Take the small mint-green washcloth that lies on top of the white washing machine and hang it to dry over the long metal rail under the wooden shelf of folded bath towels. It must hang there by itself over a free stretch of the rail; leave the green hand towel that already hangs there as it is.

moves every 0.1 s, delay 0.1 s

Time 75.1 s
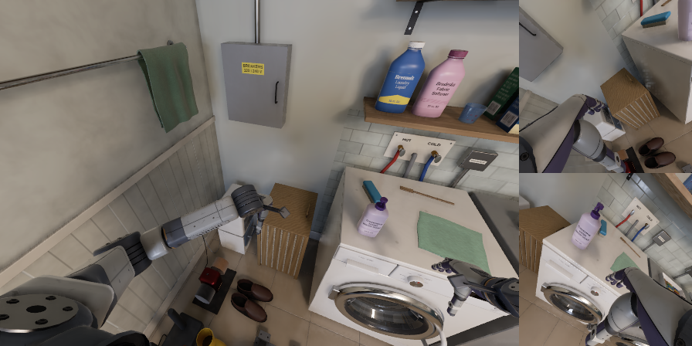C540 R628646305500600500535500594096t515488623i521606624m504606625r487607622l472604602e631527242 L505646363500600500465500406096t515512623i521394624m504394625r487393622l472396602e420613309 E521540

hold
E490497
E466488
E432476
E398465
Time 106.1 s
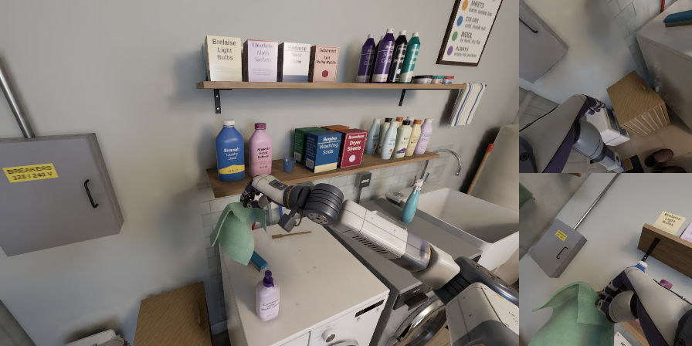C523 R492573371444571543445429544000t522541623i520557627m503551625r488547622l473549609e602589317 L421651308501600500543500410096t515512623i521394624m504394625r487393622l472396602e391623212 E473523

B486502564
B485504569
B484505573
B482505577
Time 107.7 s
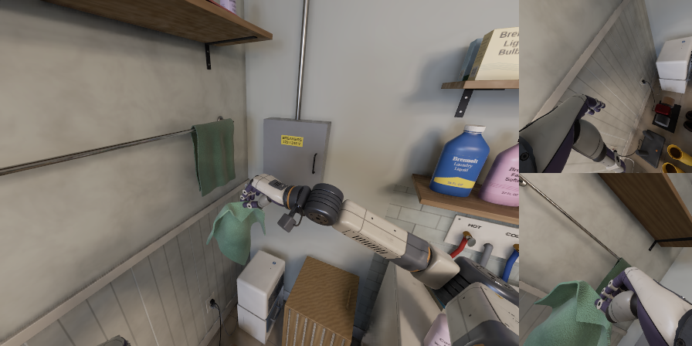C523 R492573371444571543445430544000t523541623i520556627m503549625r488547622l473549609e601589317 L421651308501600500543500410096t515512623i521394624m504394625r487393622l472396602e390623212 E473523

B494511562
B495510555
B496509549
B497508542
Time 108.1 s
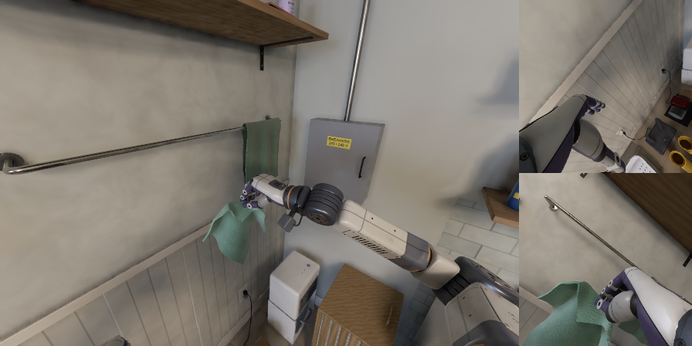C523 R492573371444571543445430544000t523541623i520556627m504549624r488547622l473549609e602589317 L421651308501600500543500410096t515512623i521394624m504394625r487393622l472396602e390623213 E473523

B498507534
B499505526
B499503518
B499502510
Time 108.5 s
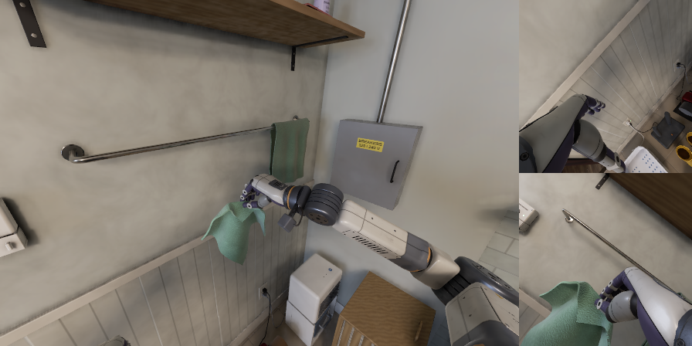C523 R492573371444571543445430544000t524541623i520556627m504549624r488547622l473549609e604589316 L422651308501600500543500410096t515512623i521394624m504394625r487393622l472396602e391623215 E473523

hold
Ri499474489
hold
hold
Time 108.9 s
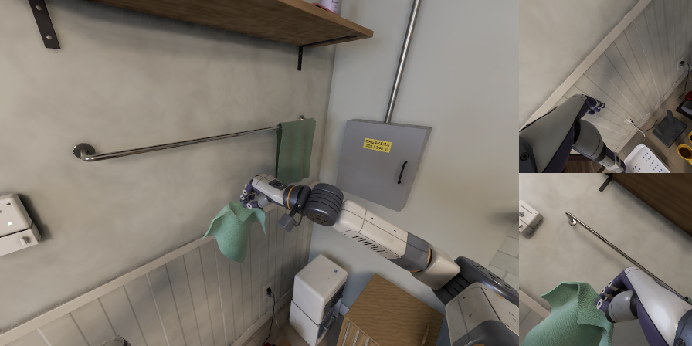C523 R492573371444571543445429544000t524541623i521556627m504549624r488547622l473549609e604589316 L421651308501600500543500410096t515512623i521394624m504394625r487393622l472396602e390623215 E473523

Rt496534482m501491495
hold
Ri497474488m502492496
hold
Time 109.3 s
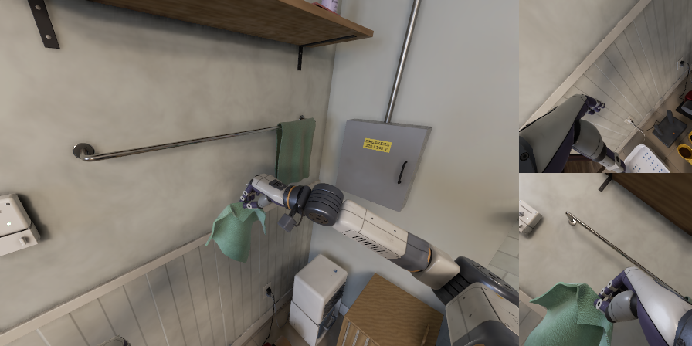C523 R492573371444571543445429544000t525541624i522556627m502547624r488547622l473549609e604589315 L421651308501600500543500410096t515512623i521394624m504394625r487393622l472396602e390623215 E473523

hold
hold
Rm499492495
hold
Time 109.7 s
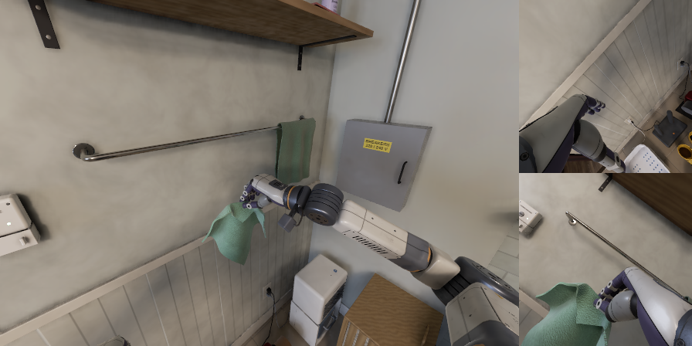C523 R492573371444571543445429544000t525541624i522556627m506548624r488547622l473549609e604589315 L421651308501600500543500410096t515512623i521394624m504394625r487393622l472396602e390623215 E473523

R500498500
R499491501
R499480502501500501500m502492496
R498466504
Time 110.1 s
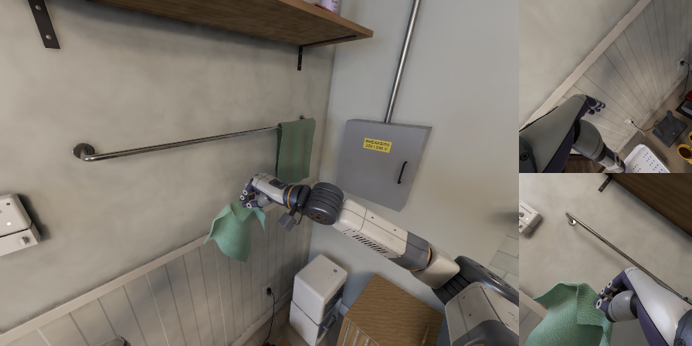C523 R491570372444571543445429544000t525541624i522556627m503548624r488547622l473549609e603588317 L421651308501600500543500410096t515512623i521394624m504394625r487393622l472396602e390623215 E473523

R497456505501500502500
R497449506502500502500
R496447505502500502500
R497445506502501502500
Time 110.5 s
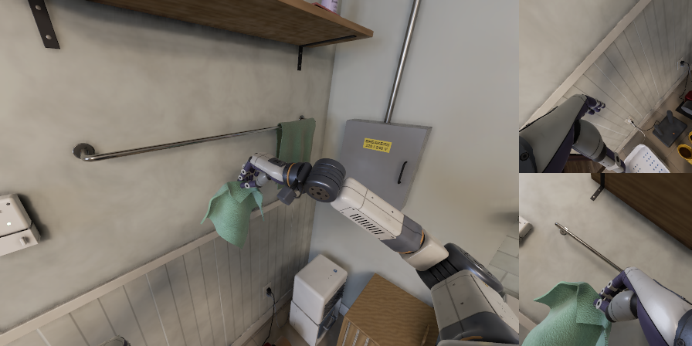C523 R490552374442568545447427543000t525541624i522556627m506548625r488547622l473549609e596583325 L421651308501600500543500410096t515512623i521394624m504394625r487393622l472396602e390623215 E473523

R496446506502501502500
R496445506502500502500
R496446506502500502500
R497446506502500502500
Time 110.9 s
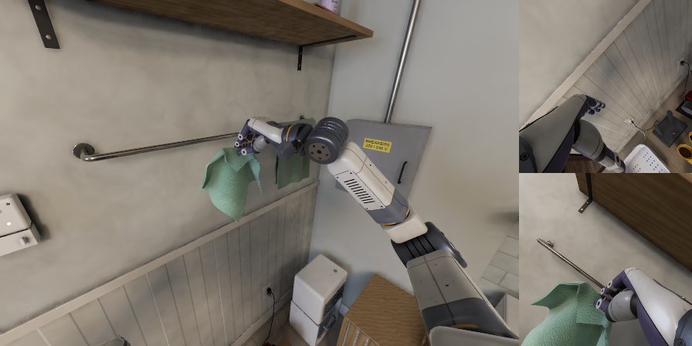C523 R489529376441566547449425541000t525541624i522556627m506548625r488547622l473549609e585574333 L421651308501600500543500410096t515512623i521394624m504394625r487393622l472396602e390623215 E473523

R497445506502500502500
R497445506502500502500
R497446506502501503500
R497449505
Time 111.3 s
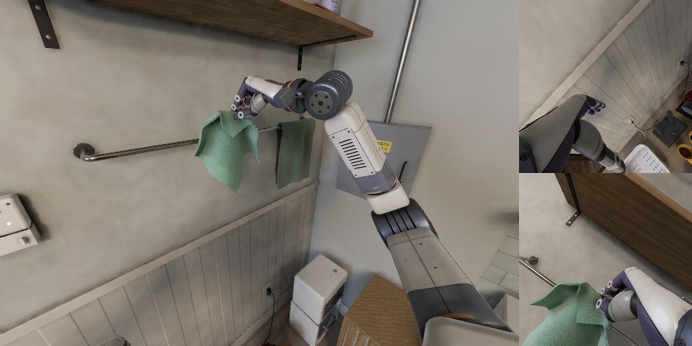C523 R488510379440564548450423540000t525541624i522556627m506548625r488547622l473549609e576565338 L421651308501600500543500410096t515512623i521394624m504394625r487393622l472396602e390623215 E473523

R497453505502501502500
R497462504
R498474503
R500486501501500501500
